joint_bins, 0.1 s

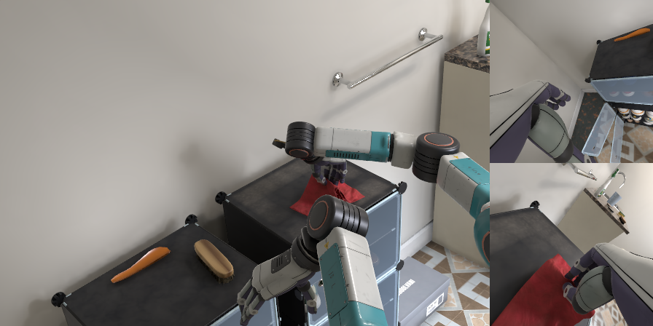R joints 81 76 -68 71 50 -115 114, 416 -679 61, -1 -1 -100, -64 -77 2, 0, tips 17 44 118, 22 58 122, 4 54 122, -13 52 119, -28 63 108. L joints 118 20 -81 101 77 -96 79, 520 -33 248, 0 0 -100, -100 0 0, 93, tips 15 10 122, 21 -103 119, 4 -105 123, -13 -106 119, -28 -102 98. Torso joints 321. Camera 446 761 1057, 11 -84 -54, -99 -6 -10

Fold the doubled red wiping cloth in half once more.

164 128 90 129 134 128 124 1 128 128 128 128 128 128 128 128 128 128 128 128 128 128 128 129 128 128 127 128 128 128 255 128 128 128 128 128 128 128 128 128 128 128 128 128 128 128 127
